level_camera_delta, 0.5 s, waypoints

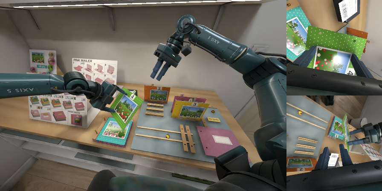R 58 193 394, -47 86 -21, -76 -52 -41, 29. L -123 316 362, 45 77 45, 57 -63 52, 94. Base. Camera 511, 0 61 80, 100 0 0

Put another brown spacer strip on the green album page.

R611546534512474489500 L461569461459449535490
